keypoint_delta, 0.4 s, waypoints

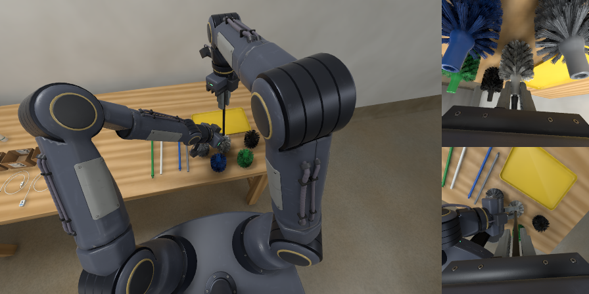R 10 403 455, 0 100 0, 68 0 73, 18. L 10 594 454, 52 72 46, -66 0 75, 15. Camera 1533, 0 83 56, 100 0 0

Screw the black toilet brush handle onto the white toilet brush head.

R500500500496501494503501506 L500501498509499491490499513
